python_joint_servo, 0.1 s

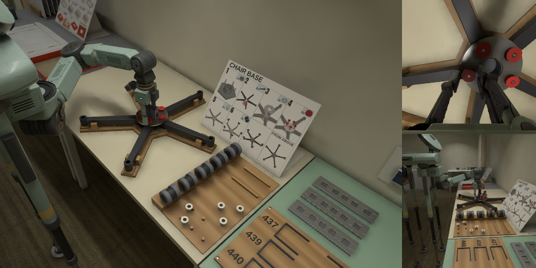R joints -50 95 71 128 74 101 164, 575 -88 81, 0 0 -100, 90 44 0, 36. Torso joints 532. Base. Camera 40 -884 828, 55 51 -66, 71 -70 6
arm.servo_j([-0.874, 1.662, 1.238, 2.227, 1.290, 1.771, 2.856])
arm.gripper.move(0.036)
torso.move(0.532)
base.move(0.000, 0.000, 0.000)

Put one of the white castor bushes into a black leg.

arm.servo_j([-0.873, 1.666, 1.232, 2.224, 1.284, 1.773, 2.856])
